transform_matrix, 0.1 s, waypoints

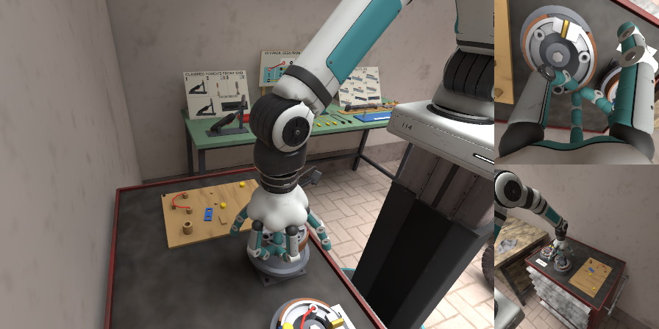R 602 57 90, -7 6 -100, 63 78 0, 7, tips 0 -10 133, 89 -29 145, 7 10 133, -7 10 132, -91 -29 145. Base. Camera 811 324 476, -39 -76 -52, -90 43 5
matrix: -0.772 0.632 -0.069 0.602 0.629 0.775 0.057 0.057 0.089 0.001 -0.996 0.090; gripper: 0.007; thumb: 0.000 -0.010 0.133; index: 0.089 -0.029 0.145; middle: 0.007 0.010 0.133; ring: -0.007 0.010 0.132; little: -0.091 -0.029 0.145
base: 0.000 0.000 0.000

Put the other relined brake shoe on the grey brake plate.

matrix: -0.772 0.632 -0.070 0.602 0.630 0.775 0.057 0.058 0.090 0.000 -0.996 0.078; gripper: 0.000; thumb: 0.000 -0.003 0.127; index: 0.090 -0.030 0.145; middle: 0.002 0.002 0.126; ring: -0.001 0.003 0.126; little: -0.090 -0.029 0.145
